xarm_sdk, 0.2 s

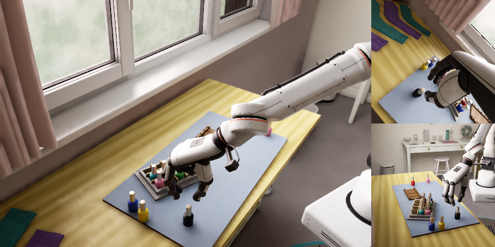R 337 528 118, 0 1 -100, 77 64 1, 33, tips 21 39 176, 34 94 178, 9 94 178, -14 57 93, -31 56 84. Camera -210 923 782, 69 -48 -54, -55 -83 3
arm.set_servo_cartesian([337.1, 527.9, 118.2, 179.6, -0.2, 129.6])
arm.set_gripper_position(207)
arm.move_thumb(21.2, 39.1, 176.1)
arm.move_index(34.0, 93.5, 177.9)
arm.move_middle(9.3, 93.7, 177.6)
arm.move_ring(-13.7, 56.9, 93.5)
arm.move_little(-30.7, 55.9, 84.0)

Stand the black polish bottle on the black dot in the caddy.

arm.set_servo_cartesian([323.0, 527.8, 109.4, 180.3, -0.3, 129.6])
arm.set_gripper_position(208)
arm.move_thumb(21.2, 38.6, 176.1)
arm.move_index(33.2, 93.0, 177.9)
arm.move_middle(9.3, 93.8, 177.6)
arm.move_ring(-13.7, 57.0, 93.9)
arm.move_little(-30.5, 55.8, 83.6)
